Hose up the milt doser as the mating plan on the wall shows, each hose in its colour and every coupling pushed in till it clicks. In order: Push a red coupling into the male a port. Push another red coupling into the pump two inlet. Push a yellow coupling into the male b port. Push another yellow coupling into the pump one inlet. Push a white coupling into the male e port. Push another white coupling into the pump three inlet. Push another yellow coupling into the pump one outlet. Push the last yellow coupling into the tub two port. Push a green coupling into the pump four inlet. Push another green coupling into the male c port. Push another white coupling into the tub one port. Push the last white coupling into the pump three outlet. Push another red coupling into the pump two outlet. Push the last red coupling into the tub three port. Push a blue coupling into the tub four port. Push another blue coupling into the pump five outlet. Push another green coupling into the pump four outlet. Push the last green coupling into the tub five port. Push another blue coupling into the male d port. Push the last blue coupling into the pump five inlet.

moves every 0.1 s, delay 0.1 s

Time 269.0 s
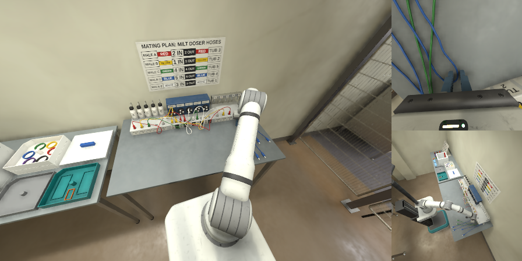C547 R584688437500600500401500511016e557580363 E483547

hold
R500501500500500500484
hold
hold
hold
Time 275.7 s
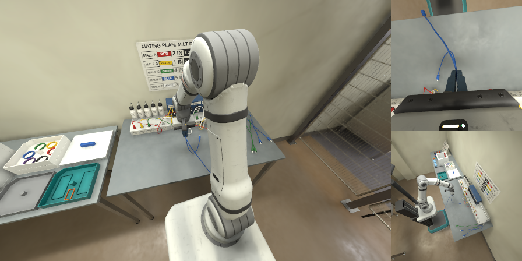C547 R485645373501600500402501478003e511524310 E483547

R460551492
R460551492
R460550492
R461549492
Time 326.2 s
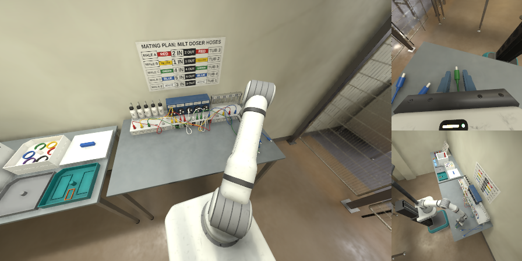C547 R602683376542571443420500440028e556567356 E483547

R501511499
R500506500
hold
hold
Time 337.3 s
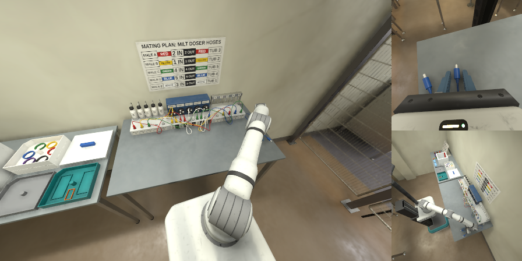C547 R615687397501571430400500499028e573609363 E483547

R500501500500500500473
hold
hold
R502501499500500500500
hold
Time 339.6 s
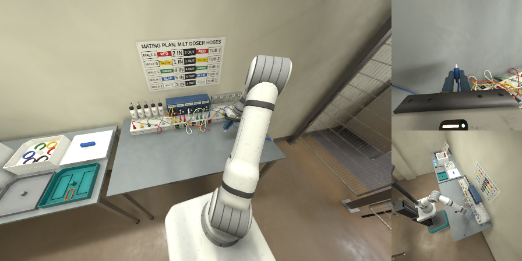C547 R545656400462592497409462482013e545540336 E483547

R432492508519506499500
R432493508518505497500
R432494508517503496500
R433496509516503494500
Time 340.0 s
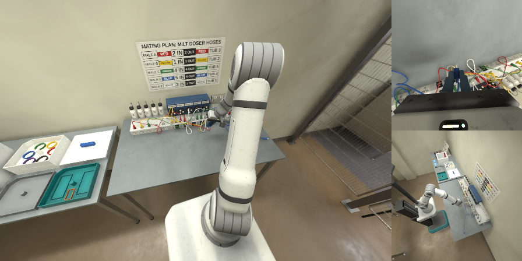C547 R517653403464590524407468480013e531531327 E483547

R434496509514503492500
R433497509513503490500
R434498510513503490500
R434500511514503491500
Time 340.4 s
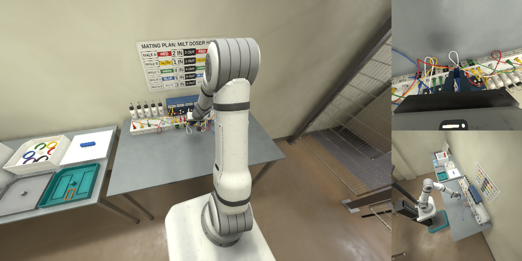C547 R490652406475587544404484479013e516529323 E483547

R433500513514504493500
R432501514514503495500
R433502515513502497500
R434505517511500499500
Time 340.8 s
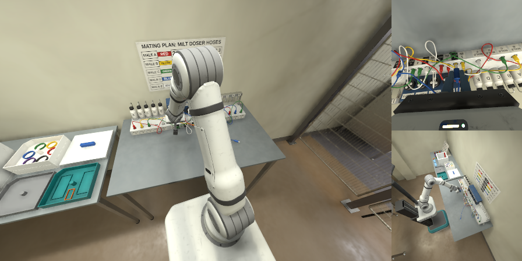C547 R463653411488579561402499482013e498534324 E483547

R435508520508498500500
R439513524506496501500
R447517526504496503500
R463519525503497503500
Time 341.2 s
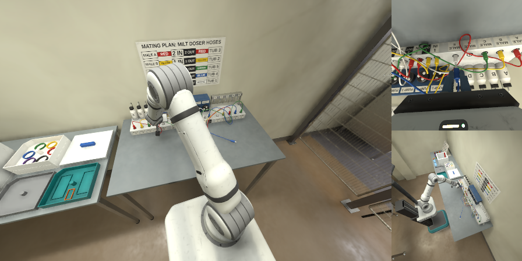C547 R437657418488571570402502480013e482545329 E483547

R479518521
R492516512
R499513505
R501508501
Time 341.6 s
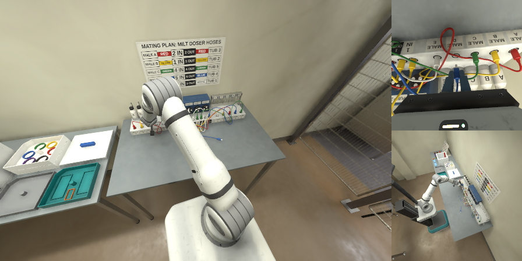C547 R426663426485569571402501478013e475556335 E483547

R501505501
hold
R500501500
hold
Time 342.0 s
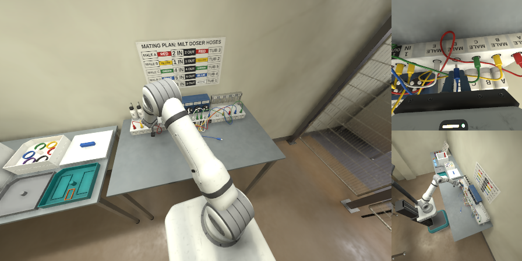C547 R426667427484569571402500478013e474557337 E483547

hold
hold
R500502498
R500504497
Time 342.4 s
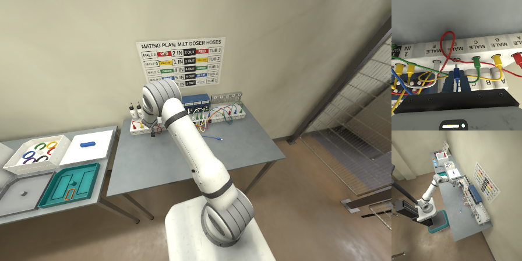C547 R426667427484569571402500478013e474557337 E483547

R499504497
R500502499
hold
hold
hold
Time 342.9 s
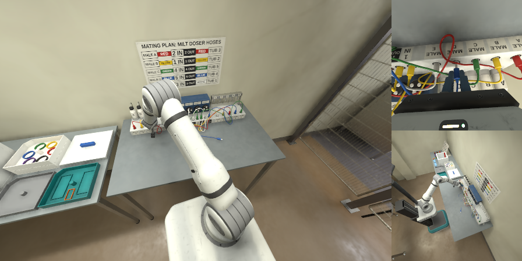C547 R426668426484569571402500478013e474558337 E483547

hold
R500500500
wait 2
R503498505
R505498509
R504501508
R501505504
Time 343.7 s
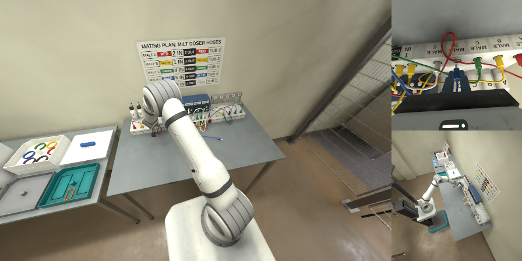C547 R427668428484569571402500478013e474558338 E483547

R500506501
R500504500
R499502496
R498500492
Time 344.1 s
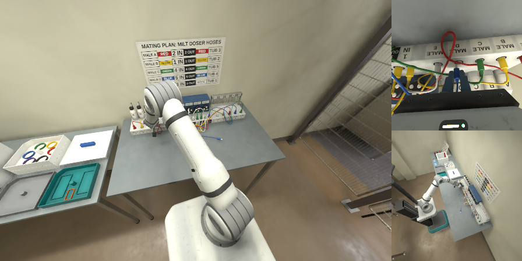C547 R427670429484569571402500478013e474560339 E483547

R497500488
R497500487
R497500487
R497500487
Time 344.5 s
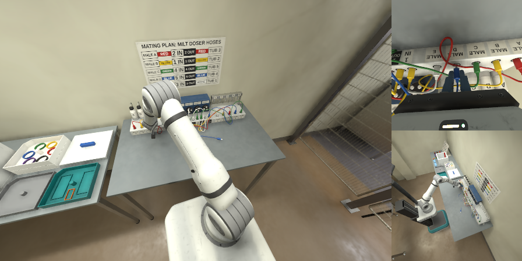C547 R426670424484569571402500478013e473558337 E483547

R497500488
R498500491
R500498498
R501496505
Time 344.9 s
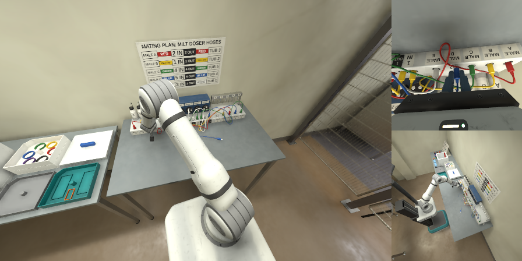C547 R425670420484569571402500478013e472557335 E483547

R503495511
R504496514
R503498513
R502498511
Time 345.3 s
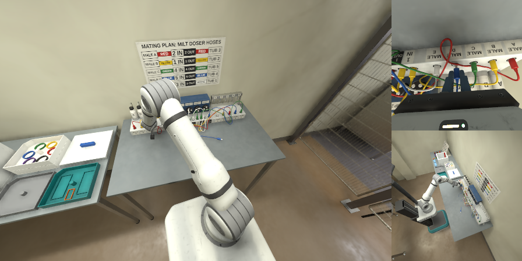C547 R426669423484569571402500478013e473557336 E483547

R501499506
R500500503
hold
R500499500
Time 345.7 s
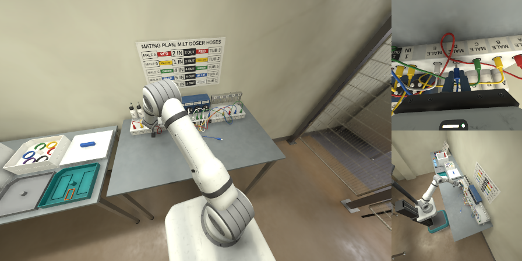C547 R426668426484569571402500478013e474558337 E483547

hold
hold
hold
R500500500
hold
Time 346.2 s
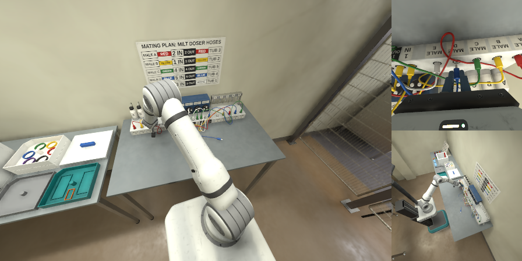C547 R426668427484569571402500478013e474558337 E483547

hold
R500501500
R500504500
R500505499
R500504498
R499501494
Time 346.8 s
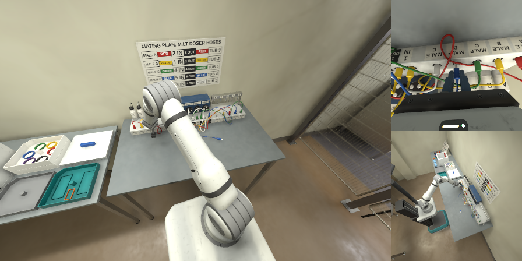C547 R426670426484569571402500478013e474559337 E483547

R498500490
R496500487
R496500484
R495501483
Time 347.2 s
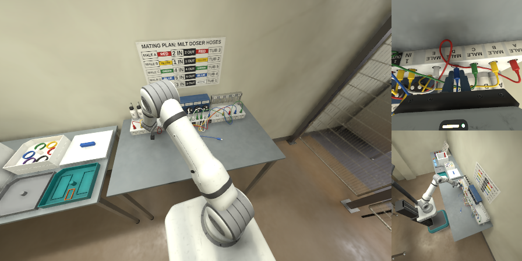C547 R425670423484568571402500478013e473558336 E483547

R496501482
R496502485
R497502488
R499499494
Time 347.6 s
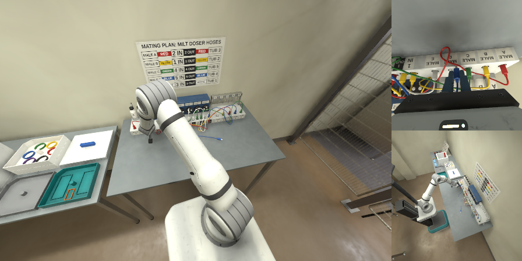C547 R423670416484568571402500478013e471556333 E483547

R501495500
R503494509
R505494518
R506496523
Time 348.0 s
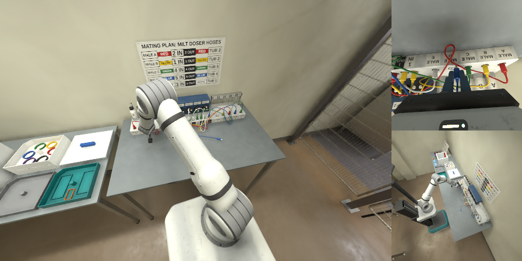C547 R424669417484569571402500478013e472555332 E483547

R506498523
R505499518
R502500512
R501499506
